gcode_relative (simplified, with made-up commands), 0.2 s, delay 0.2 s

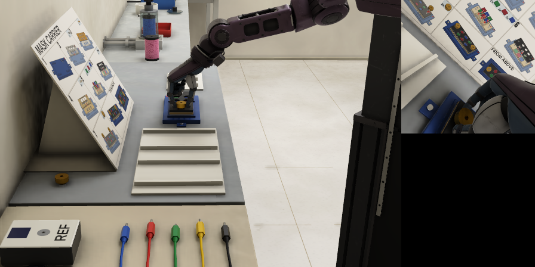R 98 -527 45, 0 0 -100, 71 -71 0, 11, tips 13 22 105, 13 56 106, 5 37 61, -8 35 55, -18 33 50. Base. Camera 1046 426 522, -67 -63 -38, -69 73 1

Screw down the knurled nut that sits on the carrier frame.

G91 G1 X0.0 Y0.0 Z0.0 A0.0 B0.0 C0.0 S18.9
M100 (thumb) -1.7 -2.7 0.0
M100 (index) 0.7 2.8 0.2
